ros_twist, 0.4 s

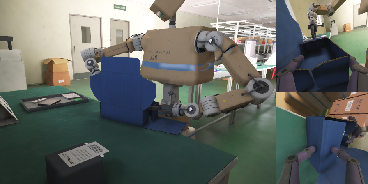R 377 -107 877, -10 67 -74, -27 70 66, 43, tips 0 -26 146, 0 34 146. L 286 82 864, 23 -97 -9, -96 -21 -20, 112, tips 0 69 146, 0 -59 146. Base. Camera 950 749 1159, -65 -73 -23, -75 66 1

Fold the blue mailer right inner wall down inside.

right_twist: {linear: {x: -0.019, y: 0.011, z: -0.044}, angular: {x: -0.57, y: -0.27, z: -0.09}}
right_gripper: {position: 0.030}
right_thumb: {thumb_x: 0.000, thumb_y: 0.005, thumb_z: -0.001}
right_index: {index_x: 0.000, index_y: -0.004, index_z: 0.000}
left_twist: {linear: {x: 0.000, y: -0.001, z: 0.000}, angular: {x: 0.00, y: 0.00, z: 0.00}}
left_gripper: {position: 0.097}
left_thumb: {thumb_x: 0.000, thumb_y: 0.000, thumb_z: 0.000}
left_index: {index_x: 0.000, index_y: 0.000, index_z: 0.000}
cmd_vel: {linear: {x: 0.000, y: 0.000}, angular: {z: 0.000}}
